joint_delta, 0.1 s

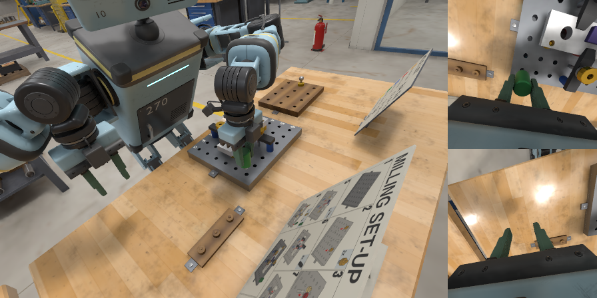R joints 124 72 -68 126 -73 110 -123, 379 -337 173, 0 0 -100, 0 100 0, 45. L joints 131 0 -95 73 -78 89 -107, 519 -60 97, -1 1 -100, -1 100 1, 32. Torso joints 367. Base. Camera 812 -376 508, -58 49 -65, 73 66 -15

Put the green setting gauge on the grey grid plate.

R500501500500500500500500 L491501495504492491502489
